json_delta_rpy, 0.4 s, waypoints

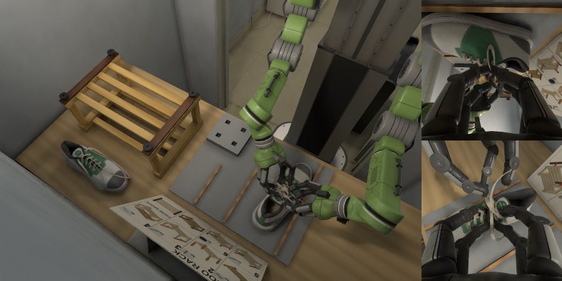R 495 7 115, 29 58 -76, 89 -45 0, 46, tips 19 -31 146, 18 31 146, -18 12 146, -18 -12 146. L 510 63 140, 1 -74 -68, 100 1 0, 0, tips 18 3 143, 18 -8 144, -18 -8 147, -18 31 147. Base. Camera 878 60 1024, -38 -31 -87, -57 82 -4

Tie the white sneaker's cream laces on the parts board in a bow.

{"right": {"position": {"x": -0.7, "y": -2.0, "z": 2.4}, "thumb": {"thumb_x": 0.0, "thumb_y": 0.2, "thumb_z": 0.0}, "index": {"index_x": 0.0, "index_y": -0.3, "index_z": -0.1}, "middle": {"middle_x": 0.0, "middle_y": 0.3, "middle_z": -0.2}, "ring": {"ring_x": 0.0, "ring_y": -0.6, "ring_z": -0.2}}, "left": {"position": {"x": 0.1, "y": 0.0, "z": 0.0}, "rotation": {"roll": 0.1, "pitch": 0.0, "yaw": 0.0}, "thumb": {"thumb_x": 0.1, "thumb_y": -7.3, "thumb_z": -3.6}, "index": {"index_x": 0.0, "index_y": 12.3, "index_z": -6.5}, "middle": {"middle_x": 0.0, "middle_y": 0.7, "middle_z": -0.8}, "ring": {"ring_x": 0.0, "ring_y": 0.3, "ring_z": -0.1}}}
